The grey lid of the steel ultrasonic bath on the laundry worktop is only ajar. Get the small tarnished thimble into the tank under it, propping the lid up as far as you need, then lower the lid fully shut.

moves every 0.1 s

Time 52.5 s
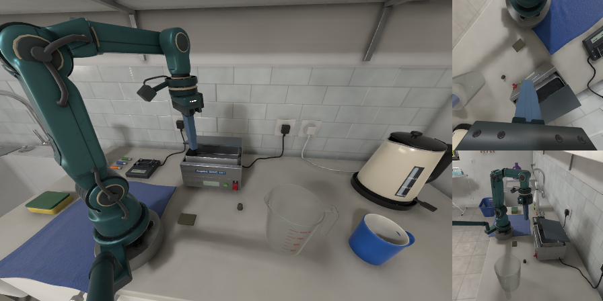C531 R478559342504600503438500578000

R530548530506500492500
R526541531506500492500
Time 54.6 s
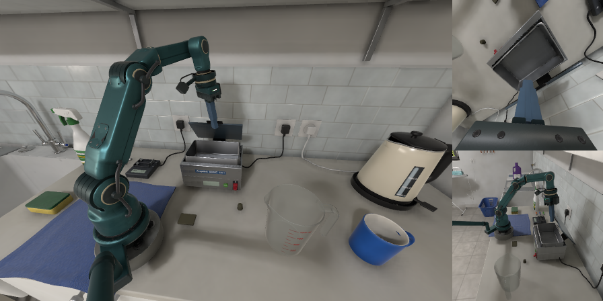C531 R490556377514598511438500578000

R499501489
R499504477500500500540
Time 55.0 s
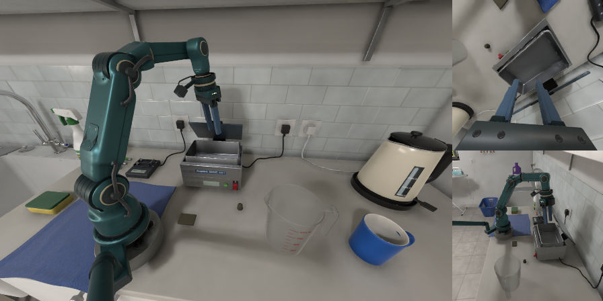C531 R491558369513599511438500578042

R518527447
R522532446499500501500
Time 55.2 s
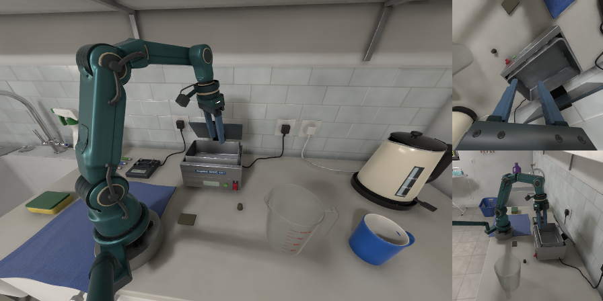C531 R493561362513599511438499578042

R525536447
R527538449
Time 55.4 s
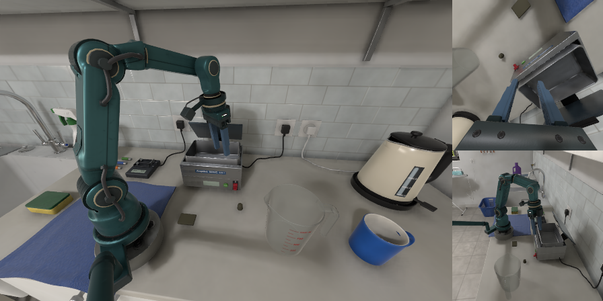C531 R498569352512599511438499578042

R527541452
R527543454499500499500
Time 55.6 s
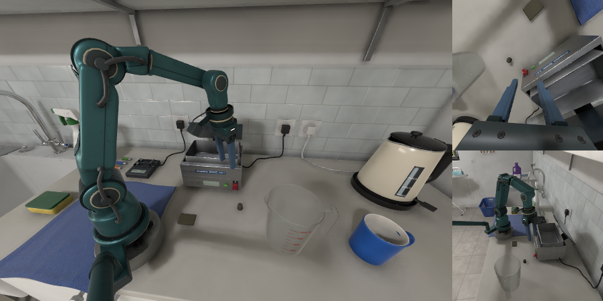C531 R502575344512599511438499578042

R526546458
R525547463499500498500
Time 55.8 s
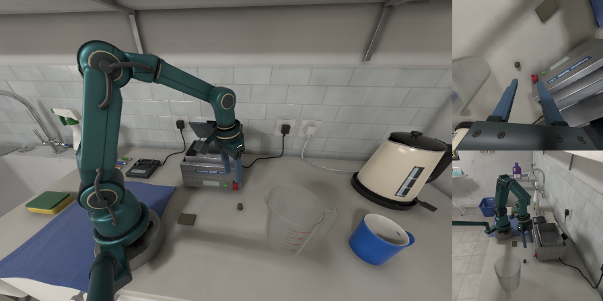C531 R507583337512599511438499578042

R520544472
R514538482500500499500
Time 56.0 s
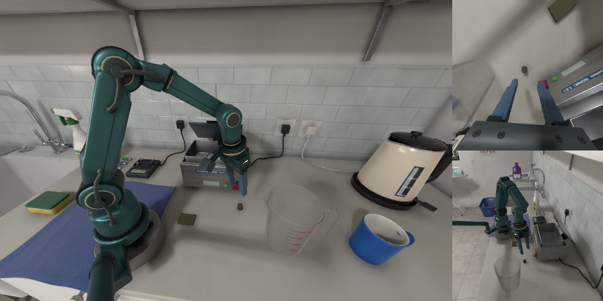C531 R509589333513599511438500578042

R508525491500500499500
hold
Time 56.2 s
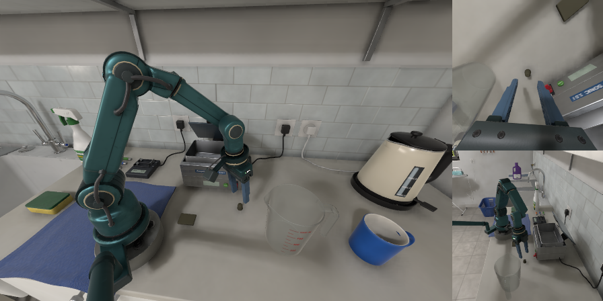C531 R511595331513599511438500578042

hold
hold
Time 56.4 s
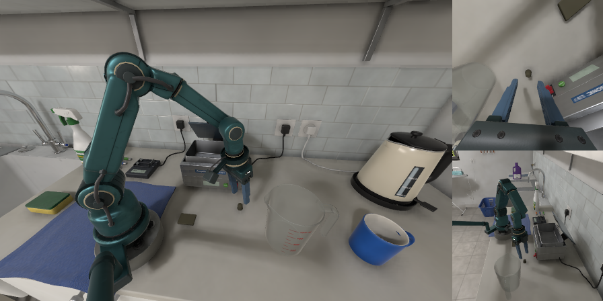C531 R511595331514598511438500578042

hold
R501509501
R502517502
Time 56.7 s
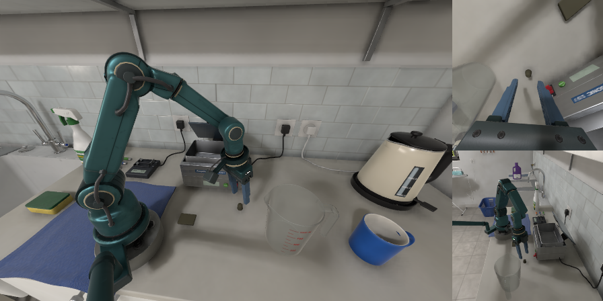C531 R512595331514598511438500578042

R502525502
R502526502
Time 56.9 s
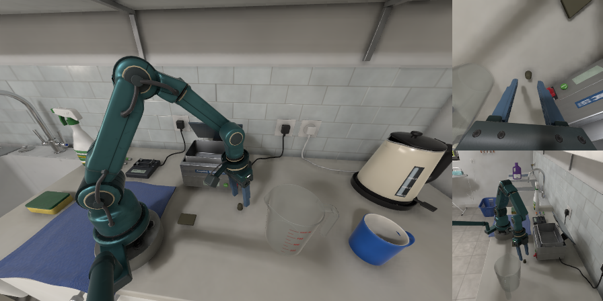C531 R512599331514599511438500578042

R502524502
R502519502
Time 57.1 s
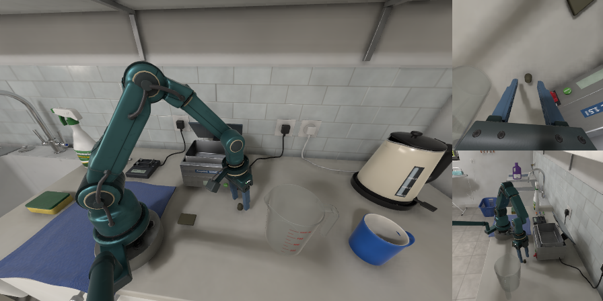C531 R512604331514598511438500578042

R501515501
R501512501
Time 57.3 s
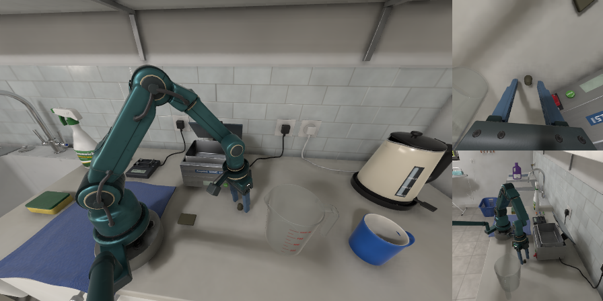C531 R512607332514598511438500578042

R501508501
hold
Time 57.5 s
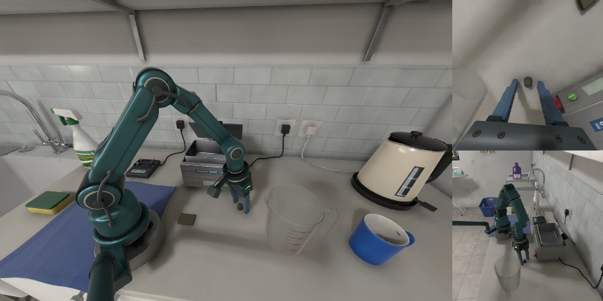C531 R513608332514598511438500578042

hold
R500500500500500500460
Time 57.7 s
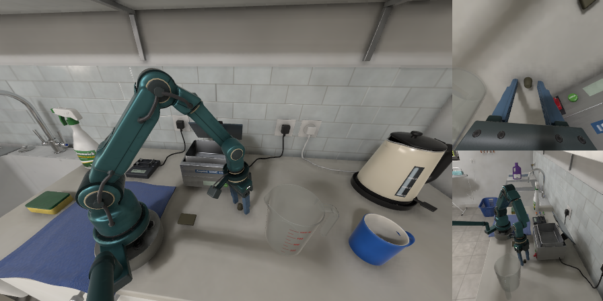C531 R513609332514598511438500578042

R500500500500500500460
R500500499500500500472
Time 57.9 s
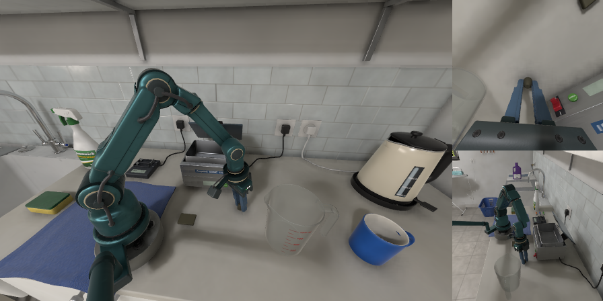C531 R513609332514598511438500578017

hold
R500498499
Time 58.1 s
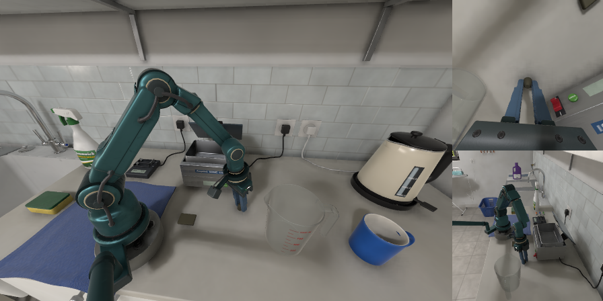C531 R513609332514598511438500578017

R499489499
R498478499
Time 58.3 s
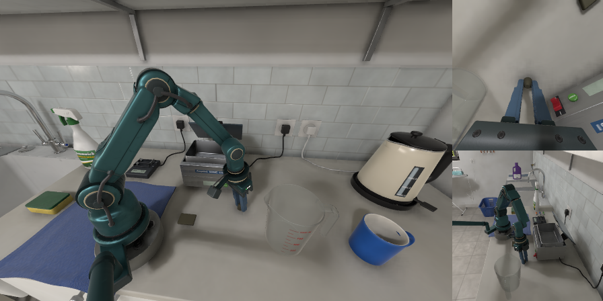C531 R513608332514598511438500578017

R497468498
R497465498
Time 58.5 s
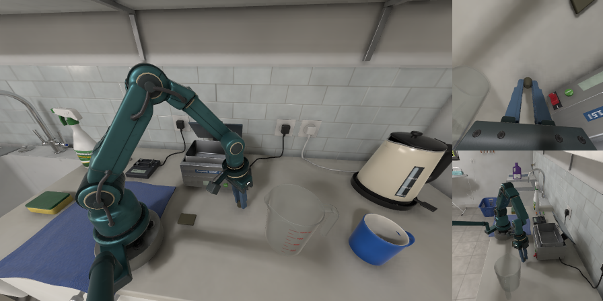C531 R512604331514598511438500578017

R497474498
R498486499
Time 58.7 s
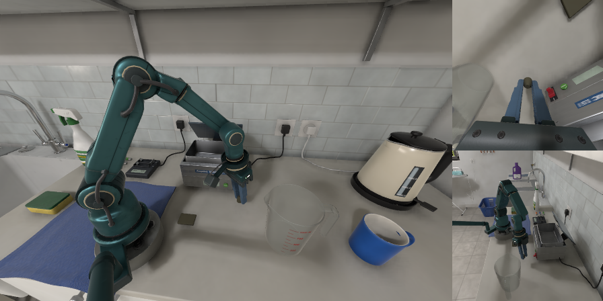C531 R512597331514598511438500578017

hold
R500499500
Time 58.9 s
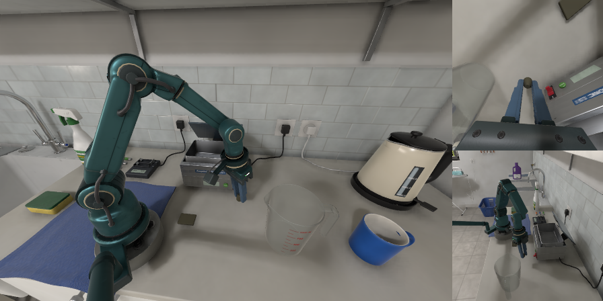C531 R511596331514598511438500578017

hold
hold
R497490503501499499500
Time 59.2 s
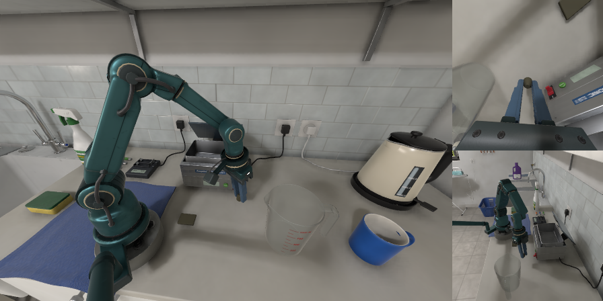C531 R511596331514598511438500578017

R493478507501498498500
R486465516502497497500
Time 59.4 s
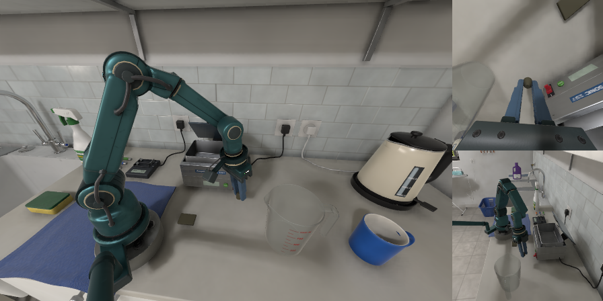C531 R511594332515598511437500578017

R480459525502496497500
R473457534503496497500
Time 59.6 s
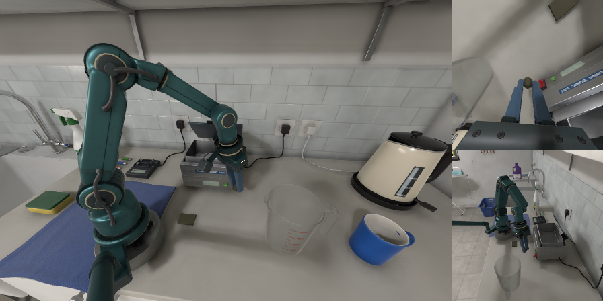C531 R508587335516598513436501577017

R469458541504495497500
R466462545504495497500
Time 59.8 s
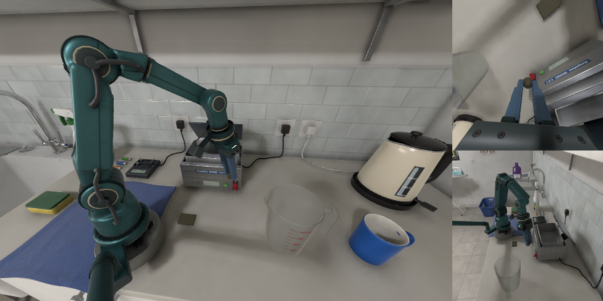C531 R503580341518597514434501575017

R464468549504495498500
R463477552505495498500
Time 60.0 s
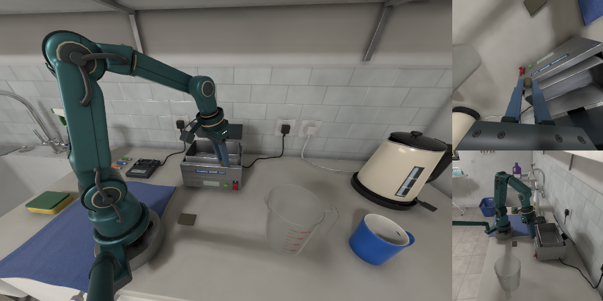C531 R497574349520597517432501573017

R462488555505495498500
R463503555505495497500
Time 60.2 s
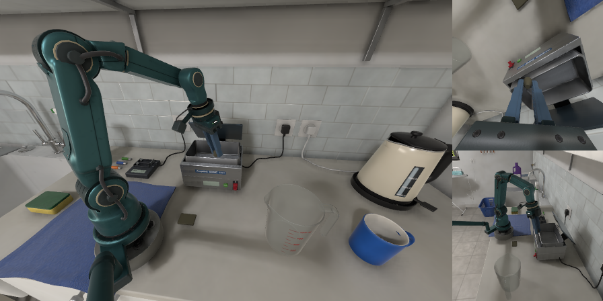C531 R491571358521596520430501571017

R465516553504495498500
R473530544504495498500
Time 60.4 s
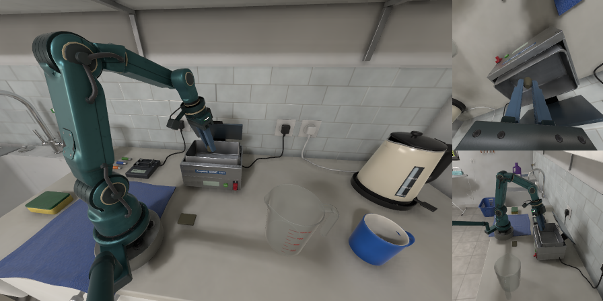C531 R485572367522595522428501569017

R482538533503495498500
R492539521
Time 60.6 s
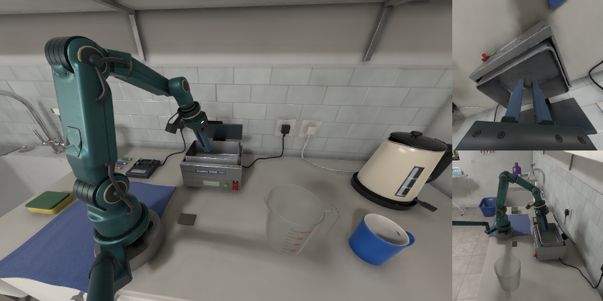C531 R482576372523595524427500568017

R498535512
R502528507
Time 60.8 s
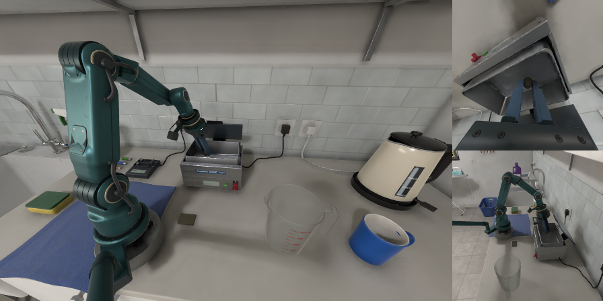C531 R481584376523594525425500566017

R503522504
R503517503
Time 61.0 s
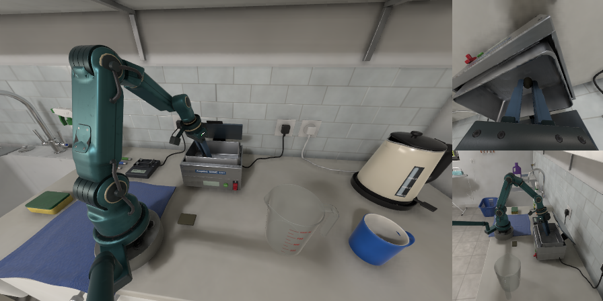C531 R482588377523594525425500566017

R502513502500500500515
R501509501
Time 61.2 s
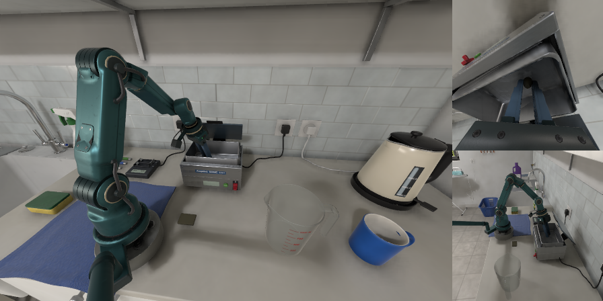C531 R482591377523594525425500566031

hold
hold
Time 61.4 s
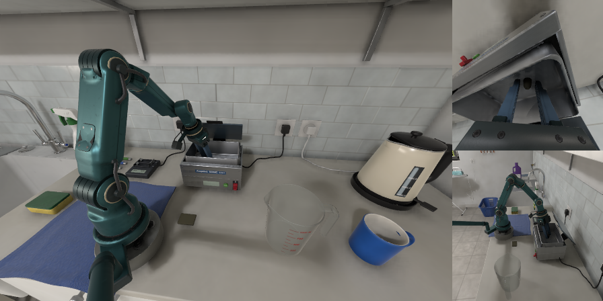C531 R482592377523594525425500566032

hold
hold
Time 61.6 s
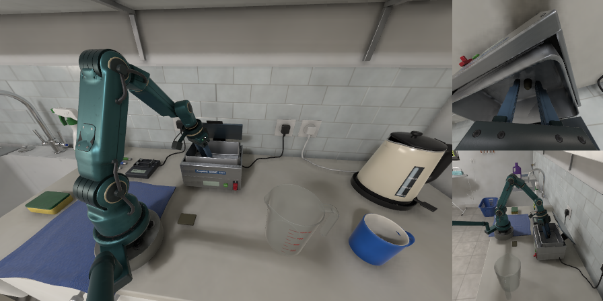C531 R482592377523594525425500566032

hold
R498489498
R496476496500500500468
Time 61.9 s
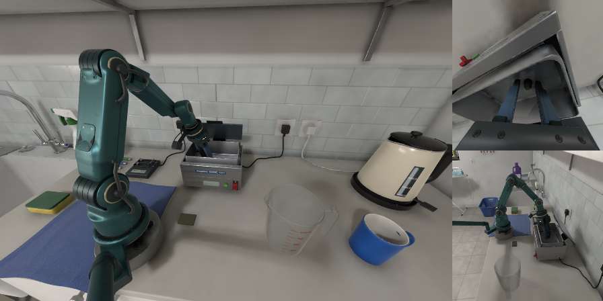C531 R482592377523594525425500566032

R494459495501502499500
R493448494502504498500
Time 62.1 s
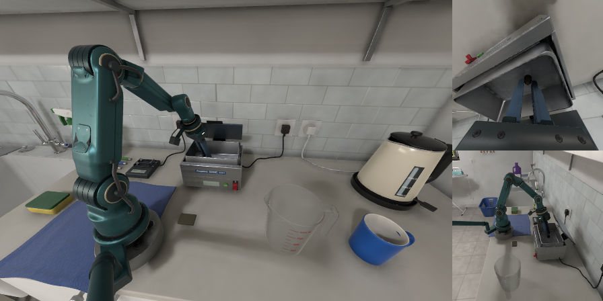C531 R481586376523594526425500567000

R493439495503506497500
R493435498503507497500
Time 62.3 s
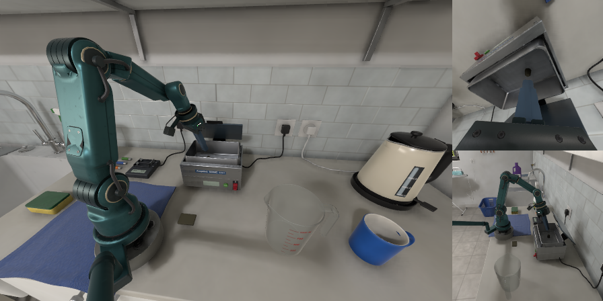C531 R480576375525593526427500569000

R496433503504508496500
R499434509504509496500
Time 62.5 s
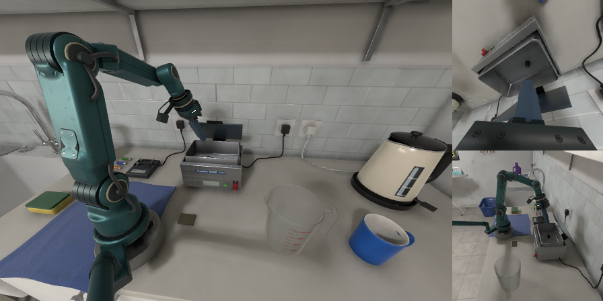C531 R479565375528592527430500572000

R509441521505511494500
R519454532506513494500
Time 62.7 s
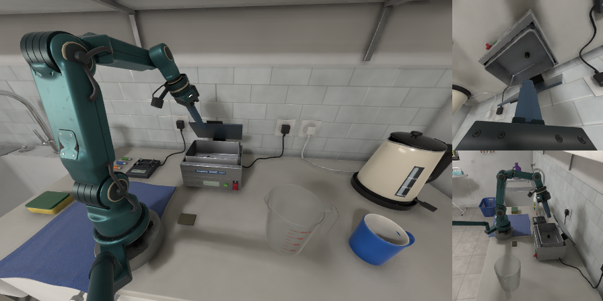C531 R479557377531591528433500574000

R528480540505514494500
R532505540504514495500
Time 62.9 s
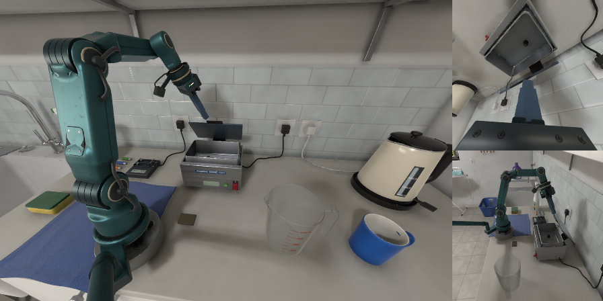C531 R482549382537589528439500579000

R528520528502513497500
R520523512501510498500
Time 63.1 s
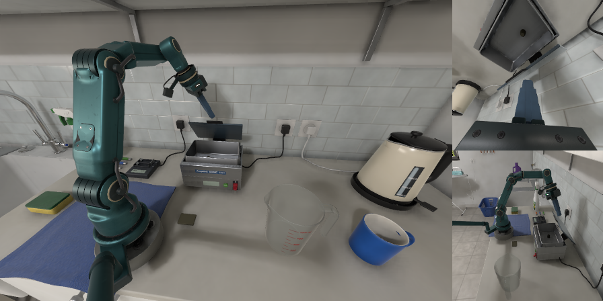C531 R487550389541587526446500584000

R510517497501507499500
R503511486
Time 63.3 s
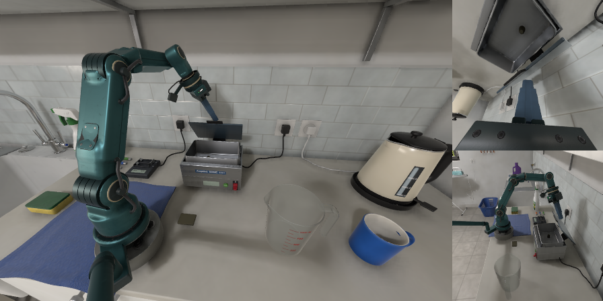C531 R491555390543587524451500587000

R499507478
R498507474
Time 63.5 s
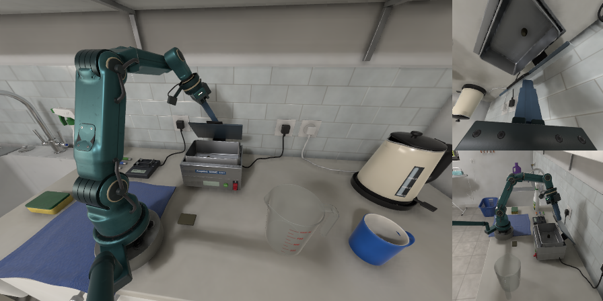C531 R491556387544587524452500588000

R497510470
R496514467
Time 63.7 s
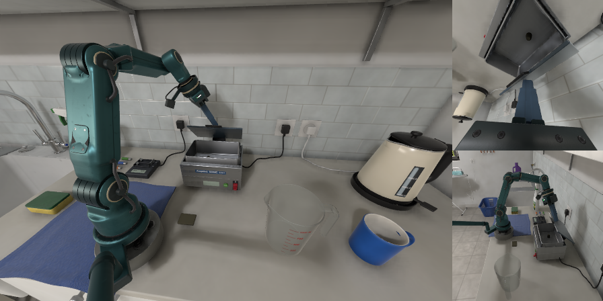C531 R490557382544586524452500588000

R496518466
R496521466
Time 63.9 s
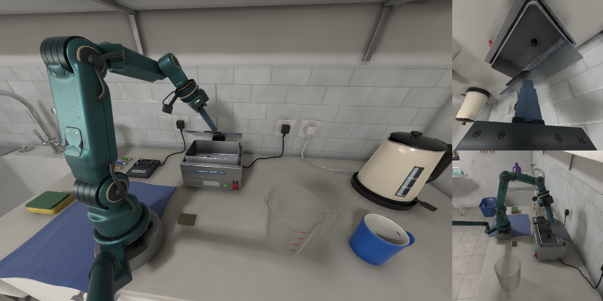C531 R490560377544586524452500588000

R496524468
R496525471
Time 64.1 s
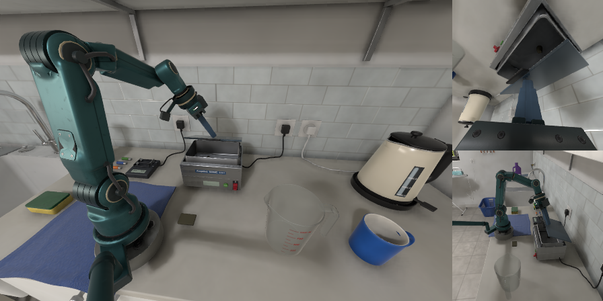C531 R489563371544586524452500588000

R497524476
R498522480
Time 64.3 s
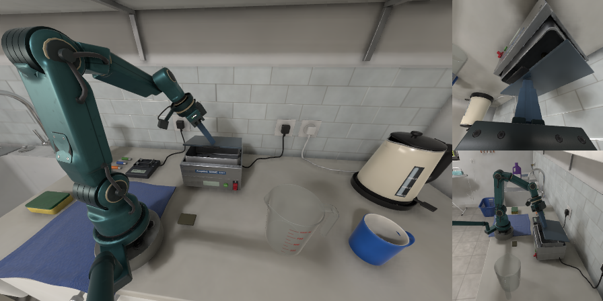C531 R488568367544586524452500588000

R498518485
R498515490
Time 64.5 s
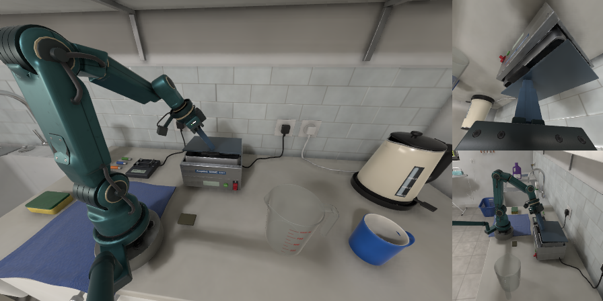C531 R488571364544586524452500588000

R499512494
R499510496
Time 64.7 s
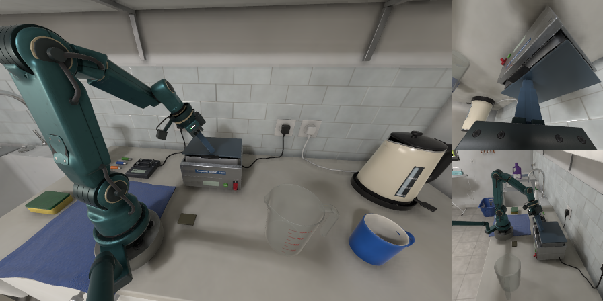C531 R488573363544587524452500588000

hold
R500504498
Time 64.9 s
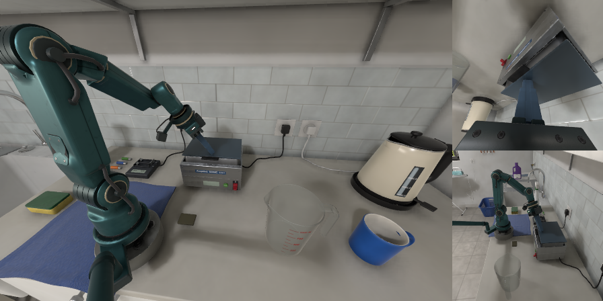C531 R488574362544586524452500588000

hold
hold
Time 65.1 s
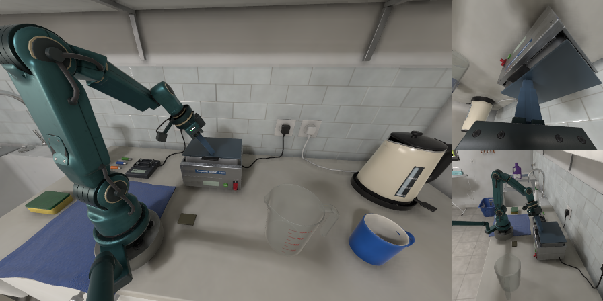C531 R488574362544586525452500588000

R500494497
R500483495499500500540
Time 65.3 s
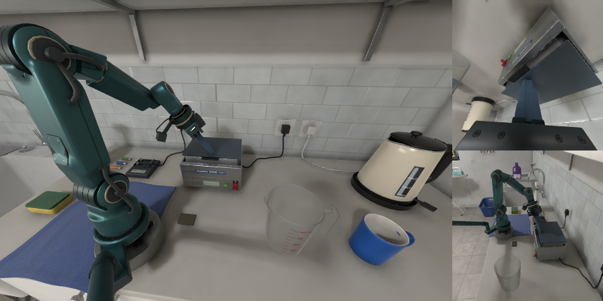C531 R488573362544586524452500588000

R500469490499500500540
R498461484500500500540
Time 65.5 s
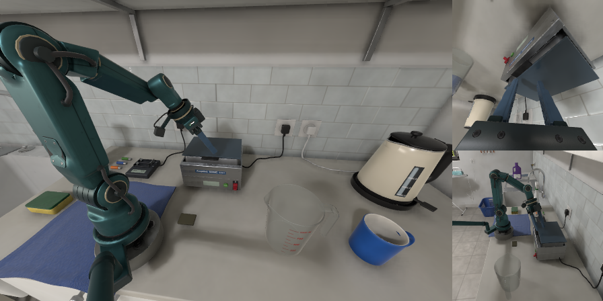C531 R488568360544586524452500588053

R496459476500500500540
R496463470
